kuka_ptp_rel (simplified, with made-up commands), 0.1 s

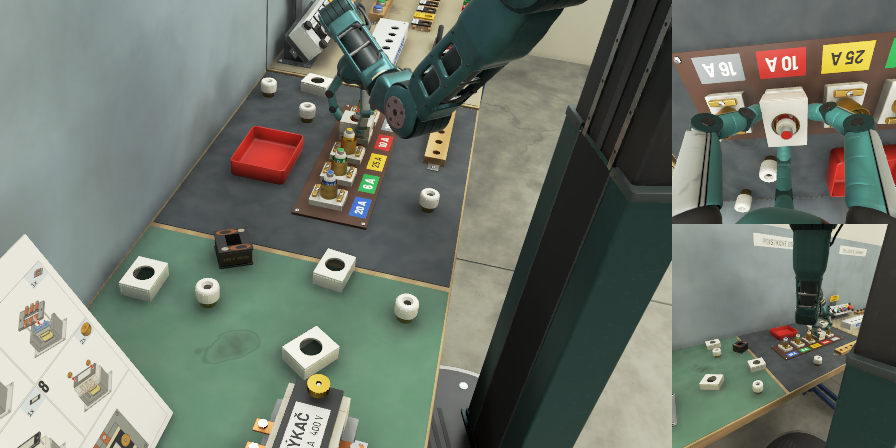R joints 65 27 82 -39 -97 -111, 208 -447 50, 0 0 -100, 81 59 0, 54, tips 0 -35 152, 32 18 152, -30 17 152. Torso joints 667. Base. Camera 423 771 749, -12 -77 -62, -99 10 8

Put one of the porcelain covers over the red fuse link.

PTP_REL {A1 0.03, A2 -0.10, A3 -0.11, A4 0.02, A5 0.18, A6 0.12}
GRIP(39.1)
